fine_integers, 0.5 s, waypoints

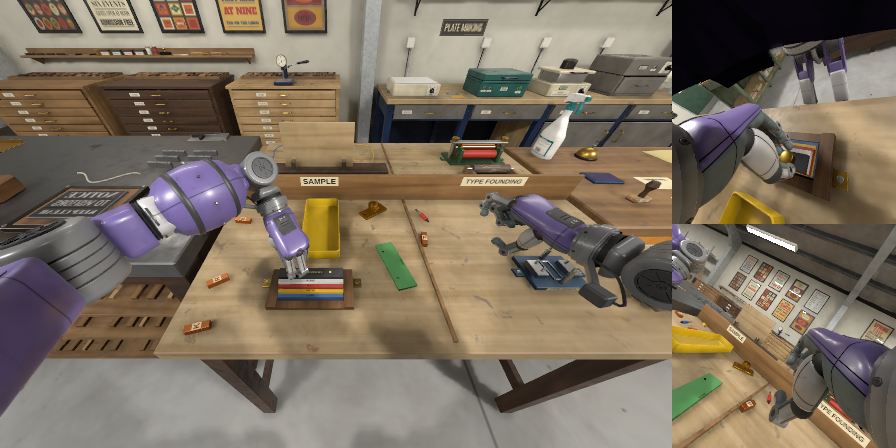R 486 -306 1053, 56 26 -79, 72 33 62, 28, tips 16 17 107, 16 76 108, 6 43 74, -10 40 66. L 466 103 945, -1 0 -100, 76 65 0, 19, tips 14 -27 124, 24 -61 126, 6 -62 125, -10 -43 56. Base. Head 0 42. Camera 152 0 1364, 74 0 -67, 0 -100 0
48632,-30643,105332,14494,22529,7761,2804,1610,1680,10710,1605,7645,10775,644,4324,7425,-992,4045,6555,46582,10304,94543,-13161,-28447,-32,1938,1366,-2748,12411,2414,-6139,12598,564,-6233,12484,-1039,-4343,5606,0,0,0,-15,7316

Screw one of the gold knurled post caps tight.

48616,-30654,105326,14499,22530,7753,2812,1607,1674,10716,1597,7652,10774,645,4325,7436,-990,4044,6501,46689,10265,94621,1468,-31349,-167,2641,1497,-2613,12408,2418,-6880,12576,566,-6691,12480,-1039,-4080,6117,-15,-9,3,-20,7311
